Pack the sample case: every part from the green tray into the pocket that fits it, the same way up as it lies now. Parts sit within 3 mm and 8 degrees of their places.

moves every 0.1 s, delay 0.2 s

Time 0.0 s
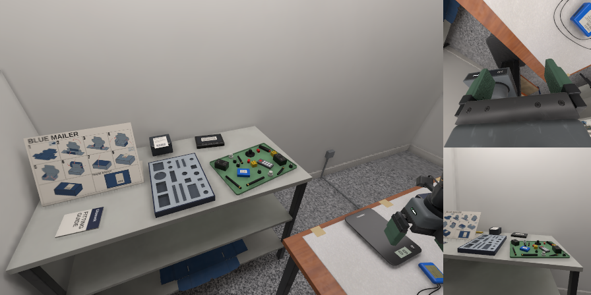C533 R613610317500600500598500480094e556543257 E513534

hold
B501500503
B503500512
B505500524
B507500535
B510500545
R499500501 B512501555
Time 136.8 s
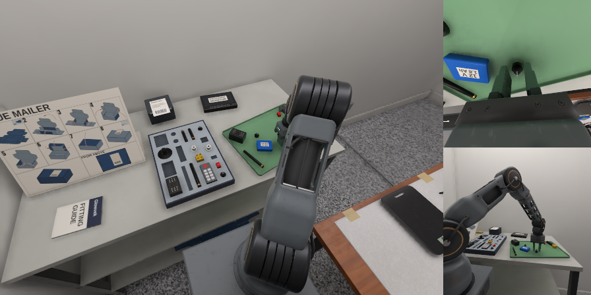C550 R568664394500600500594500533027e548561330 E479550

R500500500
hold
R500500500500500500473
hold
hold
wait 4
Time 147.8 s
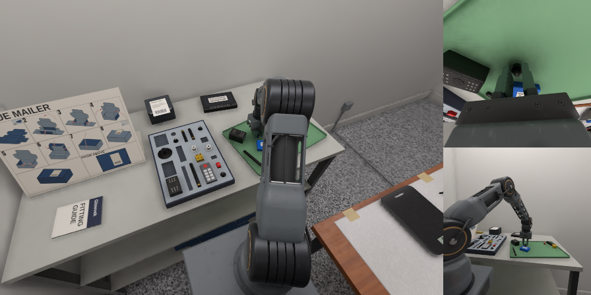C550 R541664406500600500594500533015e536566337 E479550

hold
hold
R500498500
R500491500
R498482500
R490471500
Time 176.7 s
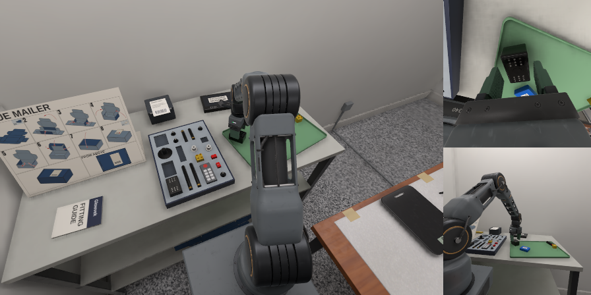C550 R519658403500600500544500590057e525562333 E479550

hold
R500500500
hold
R500500500500500500460
R500500500500500500460
R500500500500500500460
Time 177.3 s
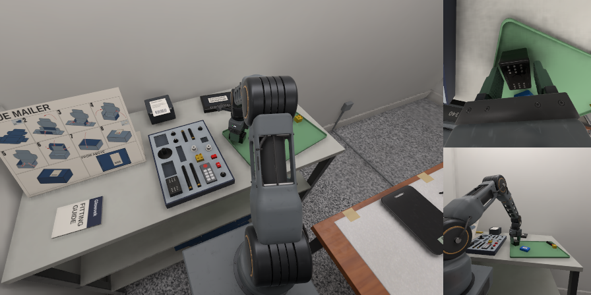C550 R519662403500600500544500590057e525563334 E479550

R500500500500500500460
R500500500500500500460
R500500500500500500490
R500500500500500500490
R500499500500500500490
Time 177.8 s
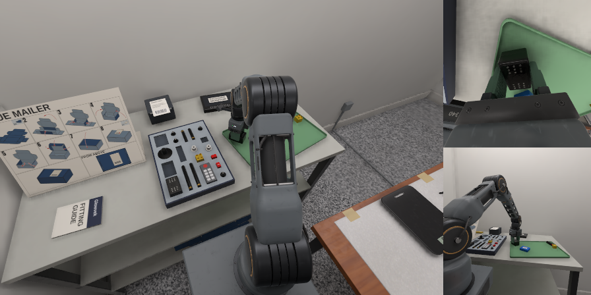C550 R519662403500600500544500590043e525563334 E479550

R500497500
R500490500
R499482499
R492471495500502500500
R482465488500504500500
R470472480500507499500
R461484474500510500500
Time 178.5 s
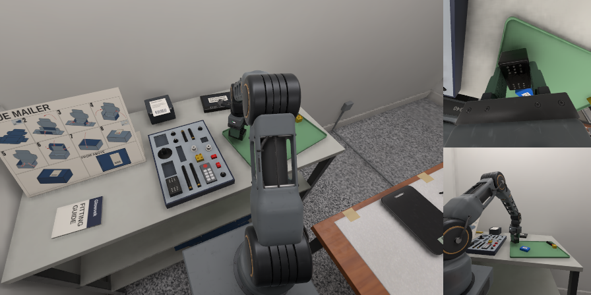C550 R517654402499600500545500589043e525559331 E479550

R457494472499513500500
R455498471499515500500
R454499470500516501500
R455500470500517501500
R456500470500517500500
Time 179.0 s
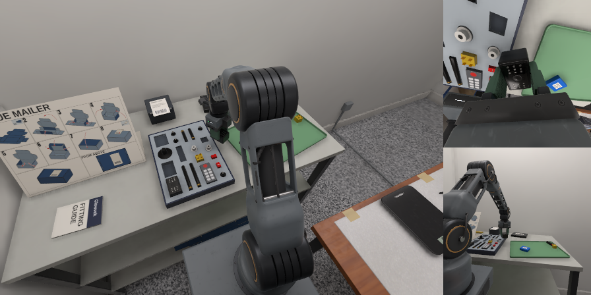C550 R496646388501600500562500578043e517551319 E479550

R455500471500516500500
R455499470500515501500
R455500470499515501500
R456502471499513501500
R459505473500510500500
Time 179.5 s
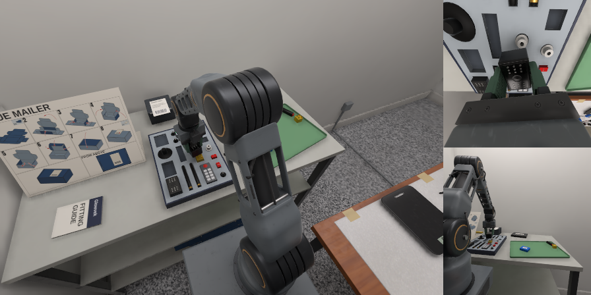C550 R471646371500600500584500555043e508548311 E479550

R468510479500506500500
R477513486500503501500
R487512492
R495509496
R499506499
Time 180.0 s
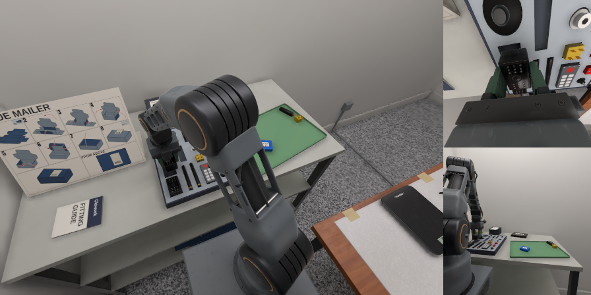C550 R452650358500600500592500540043e499550308 E479550

R500503500
R500501500
hold
hold
hold
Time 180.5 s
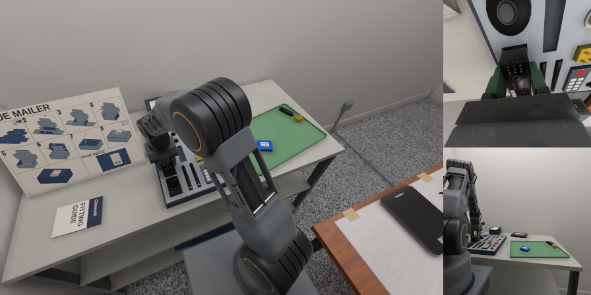C550 R451653357500600500592500540043e498552309 E479550

R500500500
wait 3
R500501500
R501503500
R501504501
R500505501
R500505500
R500504500
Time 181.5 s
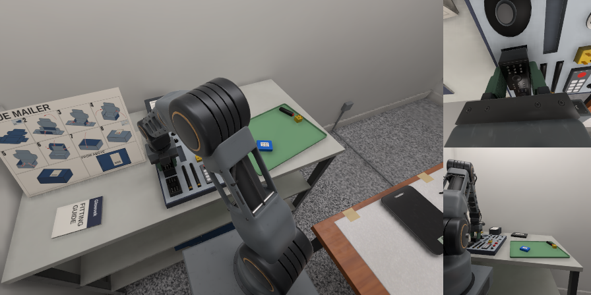C550 R451655357500600500592500540043e497552310 E479550

R500505500
R500505500
R500505500
R501505500
R500505500
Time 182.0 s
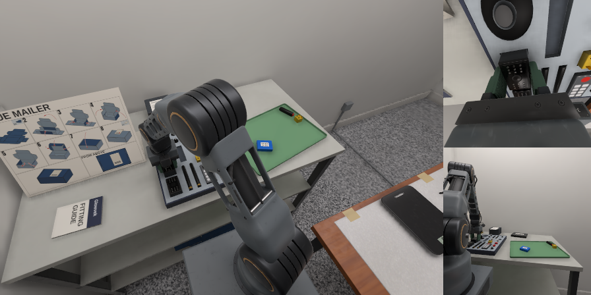C550 R451658357500600500592500540043e496553311 E479550

R500503500
hold
R500500500500501500500
hold
R500500500500500500500
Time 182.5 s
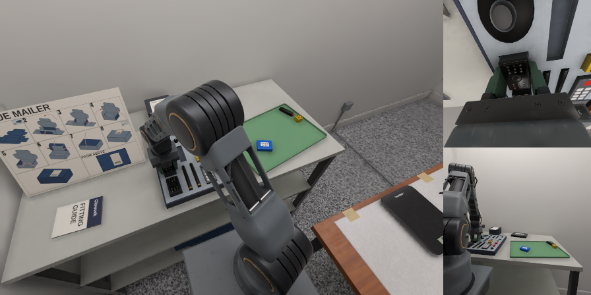C550 R451660357500600500592500540043e495554312 E479550

R500501500500500500510
R500501500500500500509
hold
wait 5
R501499500
R500494500
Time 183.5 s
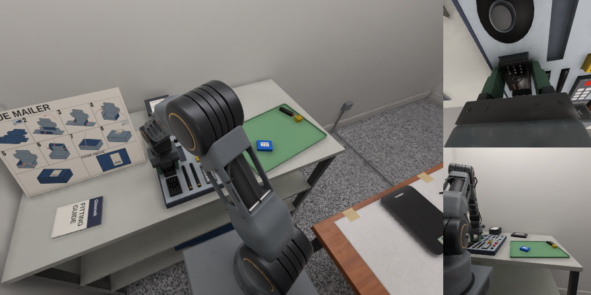C550 R451660357500600500592500540052e495555312 E479550

R500486500
R509479506500503500500
R521475515501507501500
R533481523503513502500
R541491528504519502500
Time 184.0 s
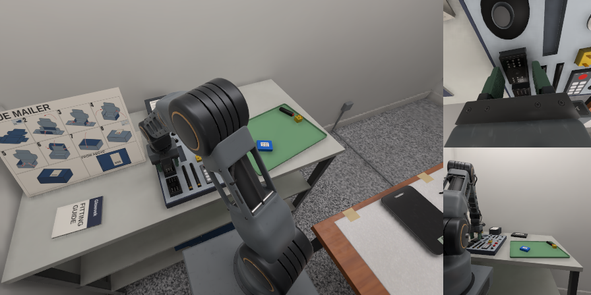C550 R452655358500600500593500538052e498552310 E479550

R543498531504523503500
R545500532505527504500
R545500531506529506500
R544500531506530507500
R543500531505532507500
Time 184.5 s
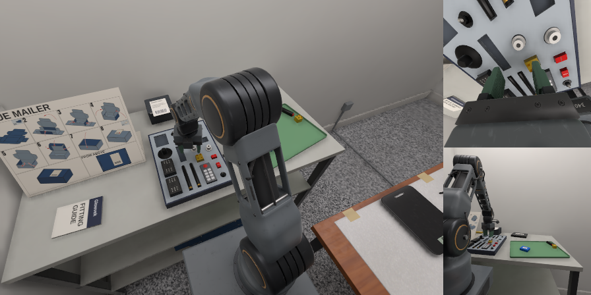C550 R474649374495600508600505501052e510548312 E479550

R541500530504532508500
R540500529504532509500
R539500528504532510500
R538499527504531511500
R537499526503530512500
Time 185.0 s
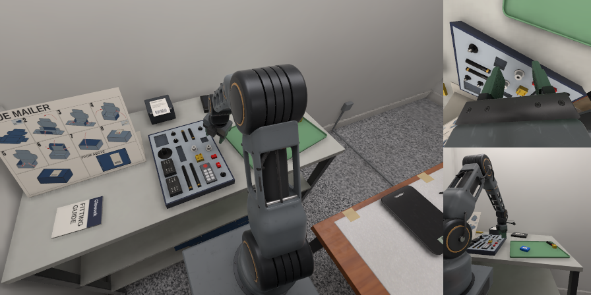C550 R497649391489597521581521445052e520548316 E479550

R537500526503530513500
R537500527502530513500
R537499527502530514500
R537499526502529515500
R538499527501529516500
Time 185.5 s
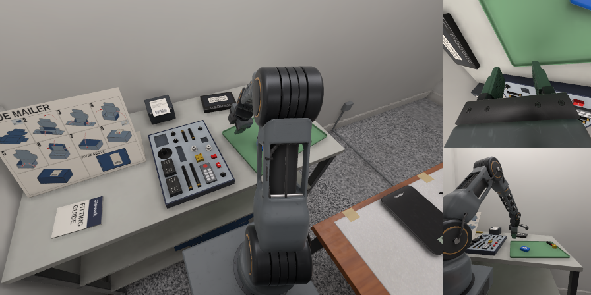C550 R518649406483592535528538412052e529552322 E479550

R538499528501528517500
R539499528501527518500
R541499528500527519500
R542500529500526519500
R544499531500526519500
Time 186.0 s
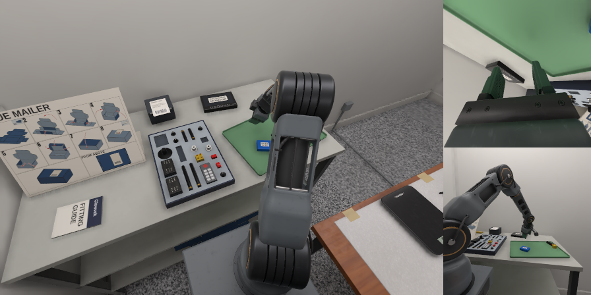C550 R540649422477585547465538414052e540559329 E479550

R544499531499524518500
R544499531499521518500
R543500530499518516500
R542501529499516514500
R534503524500511510500
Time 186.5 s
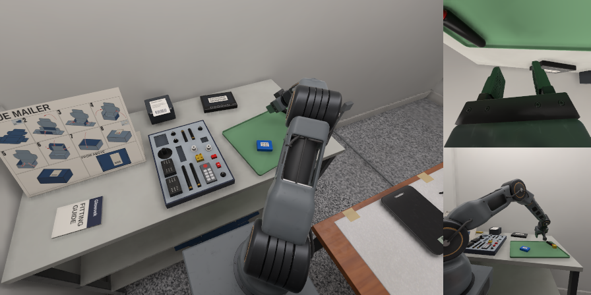C550 R564648439472577557420514442052e553573338 E479550

R524506518500506505500
R514507511
R507508505
R503506502
R501504501
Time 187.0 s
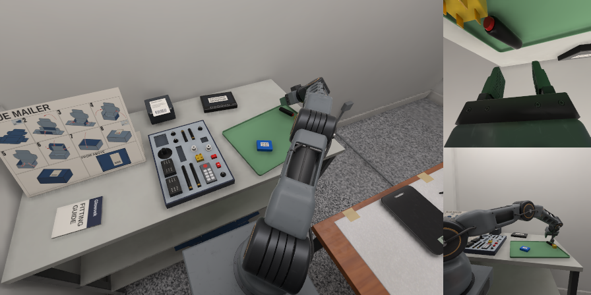C550 R580651451470573561410499457052e561595345 E479550

hold
hold
R500500500
hold
hold
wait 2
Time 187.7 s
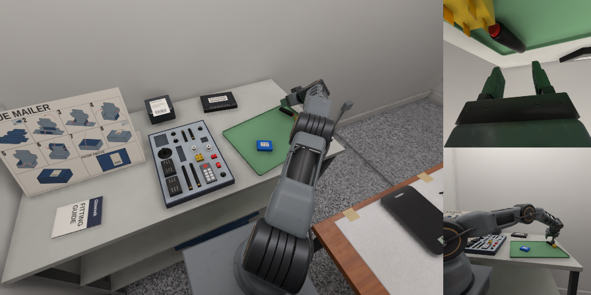C550 R581653451471573561410500457052e562597345 E479550

R500506500
R500512499
R500518499
R500520500
R500516500
R500511500
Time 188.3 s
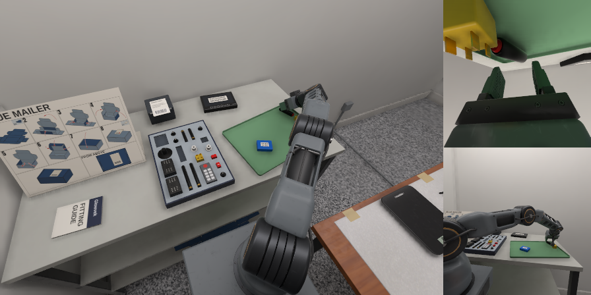C550 R581659451470573561410500457052e562599346 E479550

hold
hold
hold
hold
R500500500500500500460
R499500500500500500460
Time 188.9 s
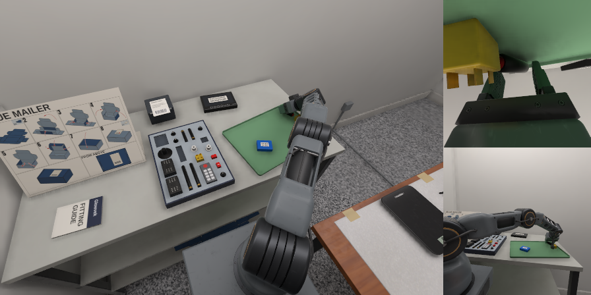C550 R581662451471573561410500457052e562603346 E479550

R499500500500500500460
R500500500
hold
R500500500500500500460
R500500500500500500465
hold
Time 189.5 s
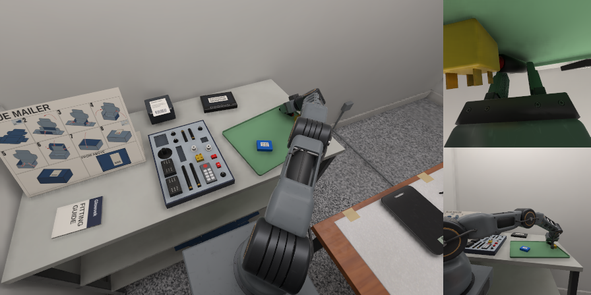C550 R581663451471573561410500457031e562602346 E479550

hold
hold
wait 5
R500493500
R499484499500499500500
R493471496500497500500
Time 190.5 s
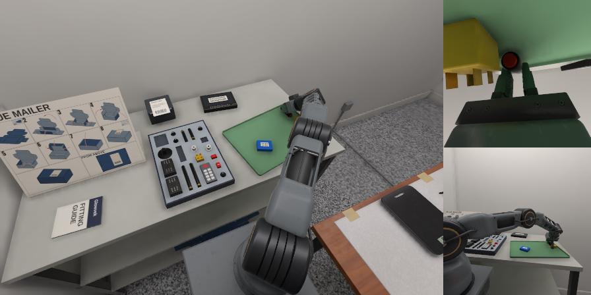C550 R581662451471573561410500457020e562602346 E479550

R484464491500493500500
R470469483500486500500
R459482477500479500500
R452492474499474500500
R450498471499470500500
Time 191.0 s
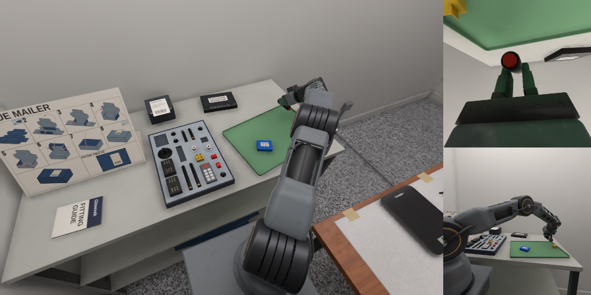C550 R571647445461573556418501443020e560588343 E479550

R452500471500468501500
R454501472500467501500
R457501473499467500500
R459501474499467500500
R461501474499467501500
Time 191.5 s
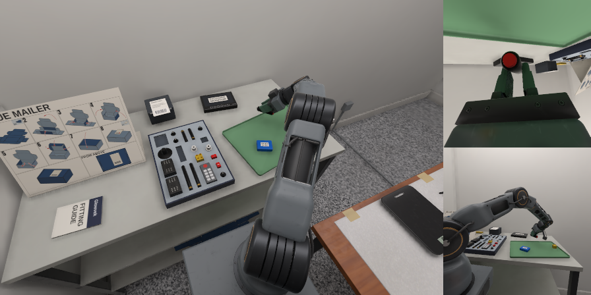C550 R545646430437573526463501407020e553579341 E479550

R463501475499468501500
R464500475500468500500
R464501475500467500500
R465501476500467500500
R466501476499467500500
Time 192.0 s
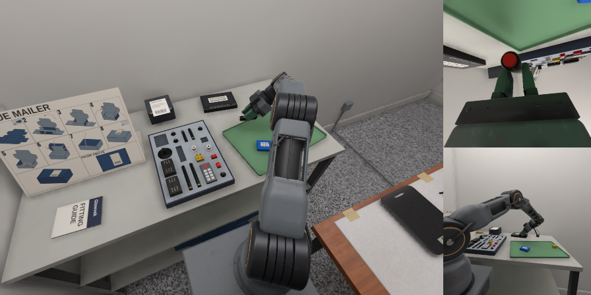C550 R524646415433573485523501403020e544580344 E479550

R466500476499467500500
R466500477500467500500
R467500477500468500500
R466500476500468500500
R465500476500468500500
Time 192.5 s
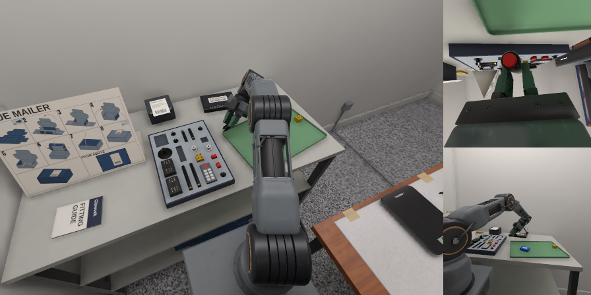C550 R506646402456573448576501435020e531583347 E479550

R465500476499468500500
R462500476499467500500
R461500476500469500500
R459500474500470500500
R459500475500472500500
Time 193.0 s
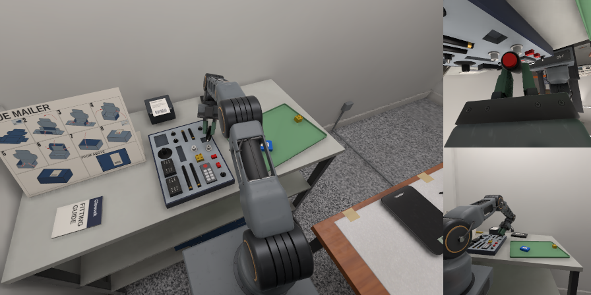C550 R486646388495573432600501493020e513584345 E479550

R460502477500477500500
R464505479500482500500
R473509484500489500500
R481511489500495500500
R491509495
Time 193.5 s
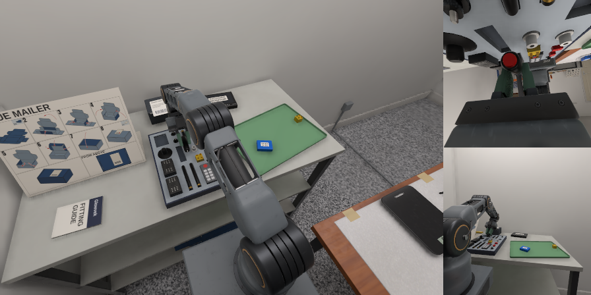C550 R465648375525573436593500537020e495585339 E479550

R496507498500500501500
R499505499
R500503500
R500501500500500500500
R500501500
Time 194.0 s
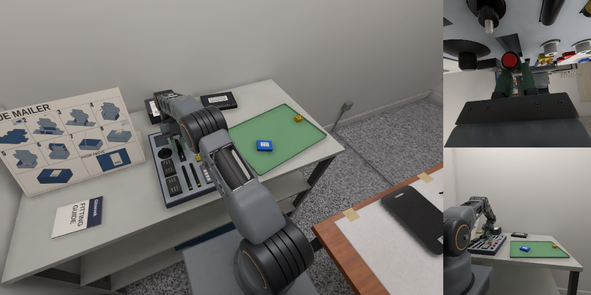C550 R461652373526573437592501539020e491587337 E479550

hold
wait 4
R500501500
R500503501
R500505501
R500506500
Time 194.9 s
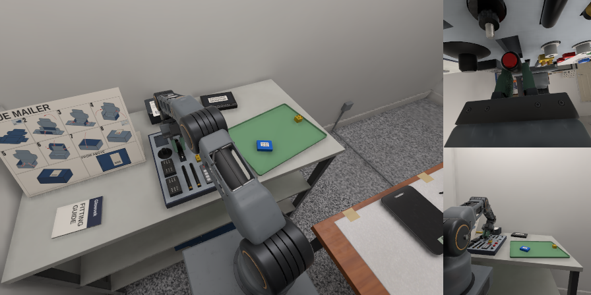C550 R461653373526573437592501539020e491587338 E479550

R500506500
R500505500
R500505500
R500505500
R500503500
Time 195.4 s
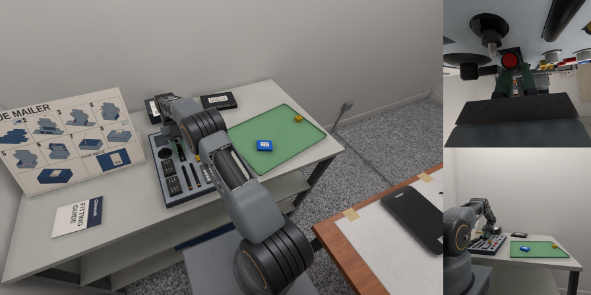C550 R461656373526573437592501539020e490589338 E479550

hold
hold
R500500500500500500521
hold
hold
hold
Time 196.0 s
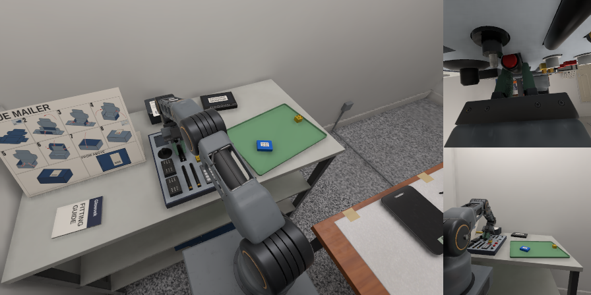C550 R461657373526573437592501539020e490590338 E479550

hold
hold
hold
R501495500
R503488501
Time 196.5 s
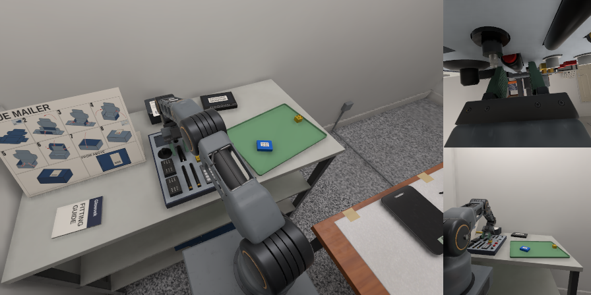C550 R461657373526573437592501539041e490590338 E479550

R514482506501498501500
R528479512501495503500
R540483517502493505500
R547492520503490507500
R549498522503488508500
